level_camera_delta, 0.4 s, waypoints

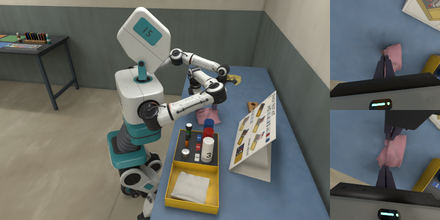R 192 812 1183, 11 99 1, 13 0 -99, 2. L 305 811 1197, -10 99 -1, 14 0 -99, 5. Base. Camera 888, -1 57 82, 100 1 0

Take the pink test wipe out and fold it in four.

R500499500500500500501 L500499499500500500495
